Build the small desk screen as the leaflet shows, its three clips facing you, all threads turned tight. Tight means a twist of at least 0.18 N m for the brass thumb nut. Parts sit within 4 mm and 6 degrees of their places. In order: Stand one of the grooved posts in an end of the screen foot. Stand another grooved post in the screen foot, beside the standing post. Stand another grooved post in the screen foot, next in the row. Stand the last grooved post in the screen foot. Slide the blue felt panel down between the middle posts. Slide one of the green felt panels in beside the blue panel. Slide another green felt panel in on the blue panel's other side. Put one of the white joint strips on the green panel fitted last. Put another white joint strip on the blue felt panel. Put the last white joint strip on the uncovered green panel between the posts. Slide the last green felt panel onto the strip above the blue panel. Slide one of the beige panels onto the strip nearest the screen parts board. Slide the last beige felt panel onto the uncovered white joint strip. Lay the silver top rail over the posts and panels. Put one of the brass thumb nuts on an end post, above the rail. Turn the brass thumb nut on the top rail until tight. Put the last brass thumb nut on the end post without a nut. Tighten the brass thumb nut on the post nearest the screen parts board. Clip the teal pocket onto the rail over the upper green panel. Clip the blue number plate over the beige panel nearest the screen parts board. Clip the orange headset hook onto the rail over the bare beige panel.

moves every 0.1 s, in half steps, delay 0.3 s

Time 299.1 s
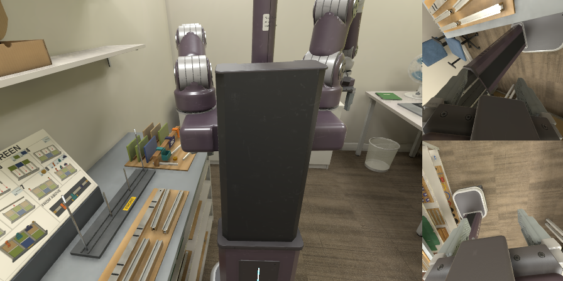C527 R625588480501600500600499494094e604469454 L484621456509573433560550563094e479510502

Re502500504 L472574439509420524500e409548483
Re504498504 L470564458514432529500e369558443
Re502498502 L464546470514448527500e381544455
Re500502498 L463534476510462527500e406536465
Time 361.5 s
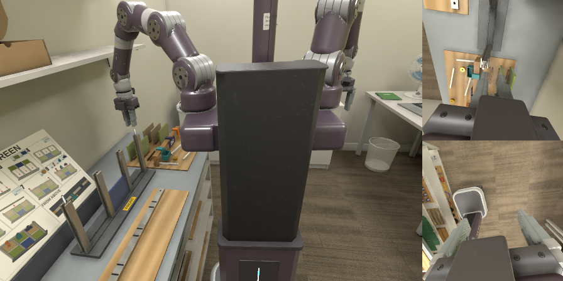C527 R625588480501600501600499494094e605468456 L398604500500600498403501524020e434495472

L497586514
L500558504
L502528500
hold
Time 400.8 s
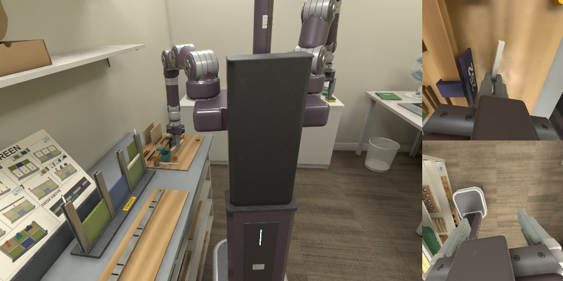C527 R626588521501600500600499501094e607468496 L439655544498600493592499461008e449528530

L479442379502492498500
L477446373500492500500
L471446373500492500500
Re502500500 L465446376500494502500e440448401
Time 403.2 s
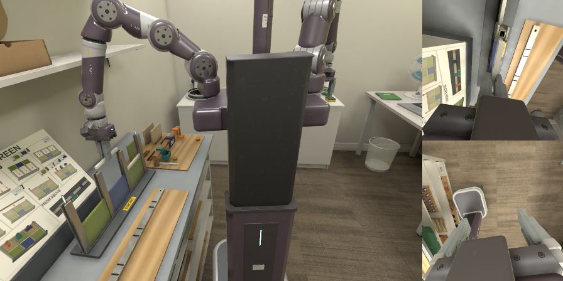C527 R625587521501600501600499501094e607468496 L396608432499600492599500483008e425488445

L502522504
L502542502
L502560500
L502582500
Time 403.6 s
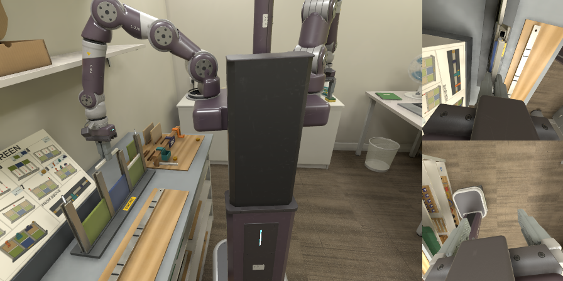C527 R625587521501600501600499501094e607468496 L396609433499600491599499484008e425488445

L502596500
L502590500
L500572502
L500548502
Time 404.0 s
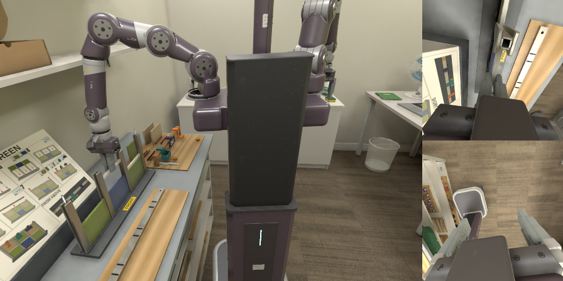C527 R625587521501600501600499501094e607468496 L396627433500600491599499484008e417504444

L502528500
L502510500
hold
hold
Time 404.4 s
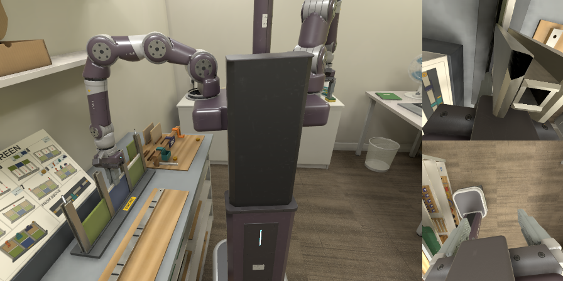C527 R625587521501600501600499501094e607468496 L396638433499600491599499484008e415514443

L500506500
hold
hold
L502506500500500498512
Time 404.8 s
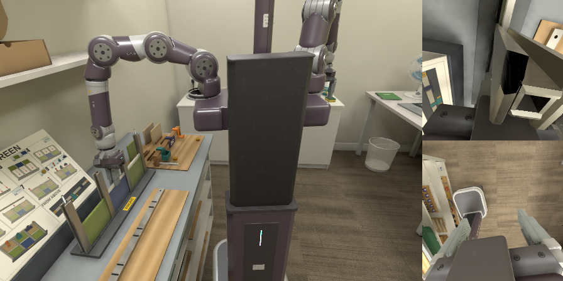C527 R626588521500600501600500501094e608468496 L396638433499600491599500484008e415514443

hold
hold
hold
L502494500
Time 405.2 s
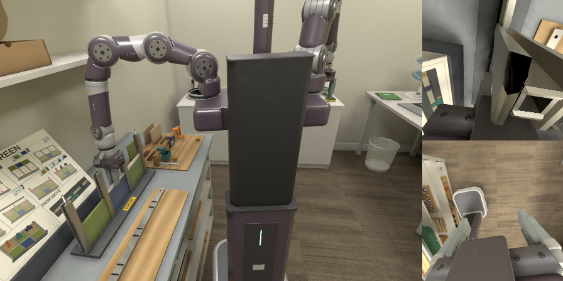C527 R625588521501600501600499501094e607468496 L396639433499600491599499484020e414515443

L502480500
L506462502500498502500
L525450515504490502500
L548446531508480502500
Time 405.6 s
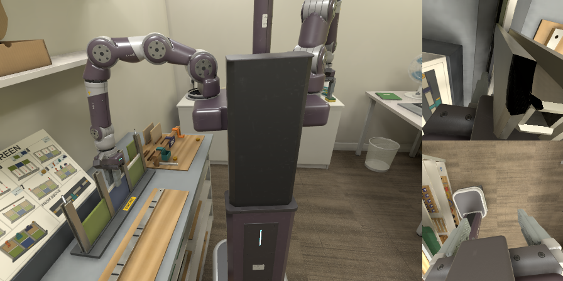C527 R625587521501600501600499501094e607468496 L396638433500600491599499484020e414515443

L573464550512466501500
L592486563514458499500
L590502561510458499500
L583510553504460498500
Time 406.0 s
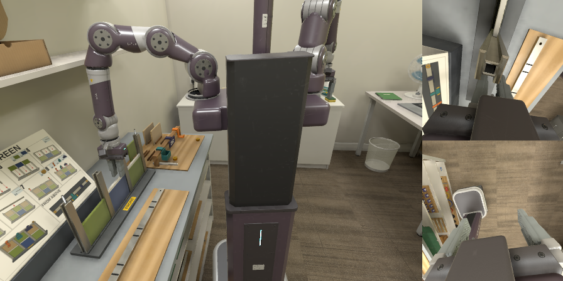C527 R625587521501600501600499501094e607468496 L402628437499600494600501494020e418505444

L579514554500462498500
L586518565500454498500
Re500500502 L591522581498444496500e584524571
Re502500504 L588526597498436496500e575526582
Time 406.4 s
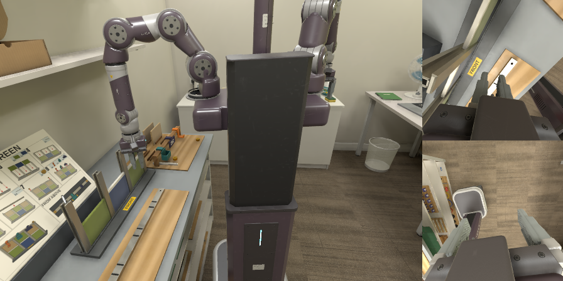C527 R625587521501600501600499501094e607468496 L421630451500600499596501528020e432504453

Re502500504 L574526608500432498500e551526587
L553528617502428500500e516524597
L531530618502426500500e484524605
L517534615504430500500e462526612
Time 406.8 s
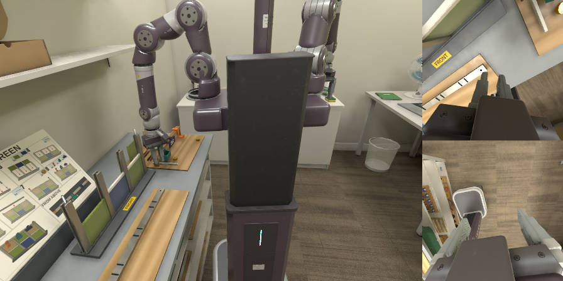C527 R626587521501600501600499501094e608468496 L436634467501600497579501562020e446508465

L494530611504436502500e453524615
L491532589502446502500e452526601
Re502500502 L492530567502460500500e474530572
L494528538504478502500
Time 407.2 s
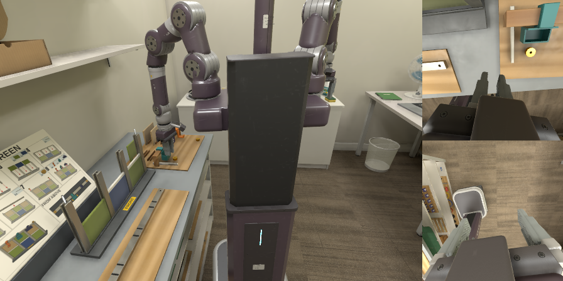C527 R626587521501600501600499501094e608468496 L441640493501600499538500593020e450513485

L499526510502492502500
L500516496502498500500
hold
hold
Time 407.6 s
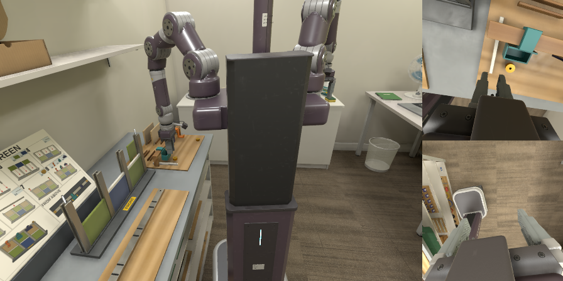C527 R625588521501600500600499501094e608467497 L439646505501600499514501599020e444519502

hold
L496516500500500500495e490516507
L490534501e481534511
L484552501502502502500
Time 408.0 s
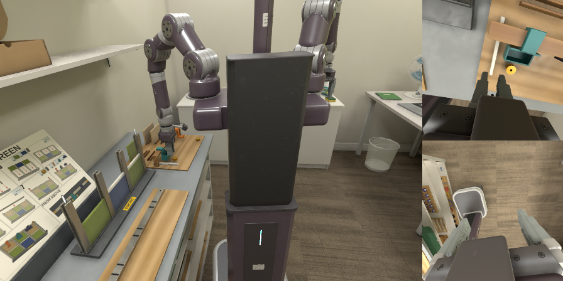C527 R625588521501600501600499501094e608467497 L439648505501600500513500599020e443521502

L480560501
L486552501
L496536500
L500524498
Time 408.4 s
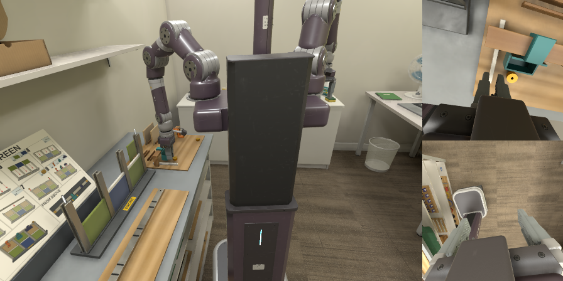C527 R625588521501600501600499501094e607468496 L437656506500600500514500599015e440528504

L502518498
L500510498
hold
hold
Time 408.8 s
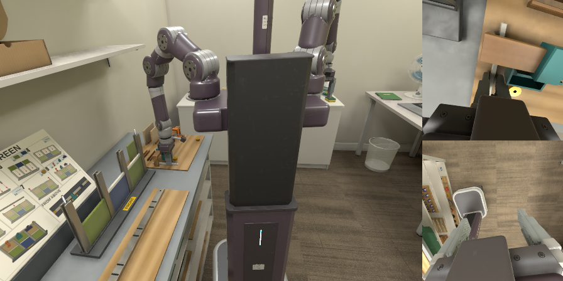C527 R625588521501600501600499501094e607468496 L435664506500600500514500599015e438537503

L502498500500500502492
hold
hold
hold
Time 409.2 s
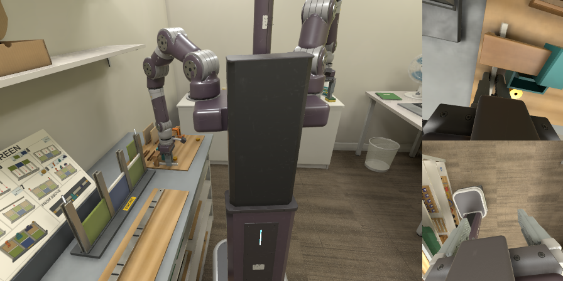C527 R625588521501600501600499501094e607468496 L435665506500600501514500599008e439538503

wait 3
L510496495
L524492495
L544492491
L558492491
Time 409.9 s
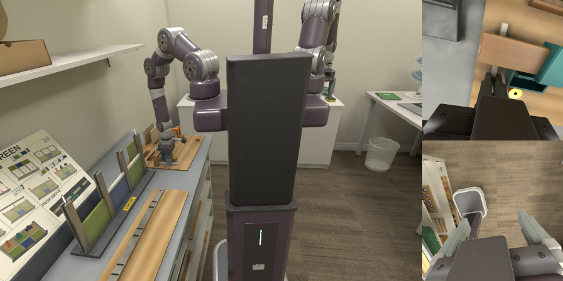C527 R625588521501600501600499501094e607468496 L435665506499600501514500599008e439538504

L557478489500500498500
L541458486500498498500
L514440469500490498500
L493430448500480498500
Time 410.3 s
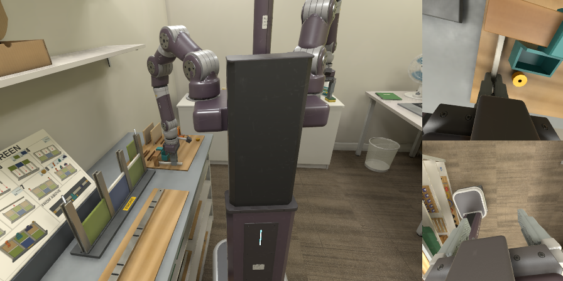C527 R625588521501600501600499501094e607468496 L445663504499600500514500599008e445536507

L478430425500470498500
L469434410500462500500
L462438394500454500500
L462442388498452500500
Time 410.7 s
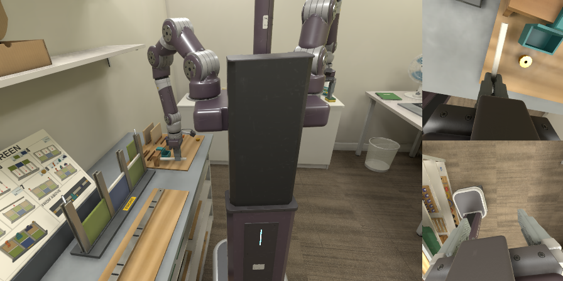C527 R626588521501600500600499501094e607468496 L448652499500600500507500600008e443526503

L453442386498452500500
L448444389498452502500
L444446389496452502500
Re500500502 L444444389496452500500e502446400
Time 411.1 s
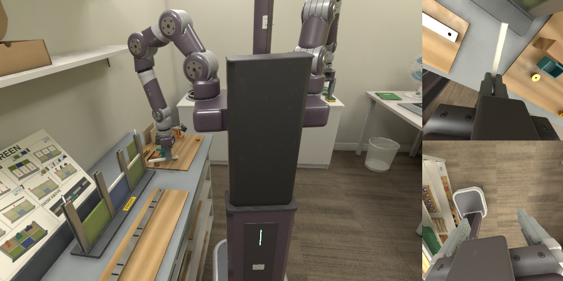C527 R625587521501600501600499501094e607468496 L440638475500600501472499596008e433510473

Re502500502 L440444391498452500500e495448410
L436446396498454500500e506456424
L430448398500454500500
L426446400500454500500
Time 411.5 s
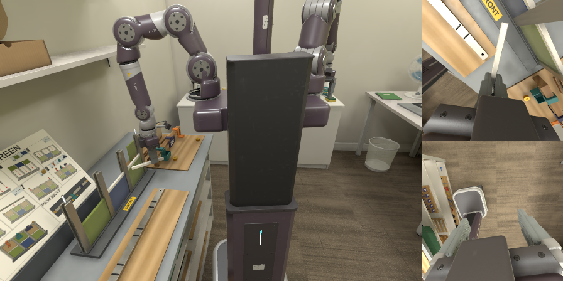C527 R626587521500600501600500501094e608468496 L428626452499600501441499581008e432498450

L426446398498456500500
L424448400498456500500
L422450402498456500500
L425456408498458500500
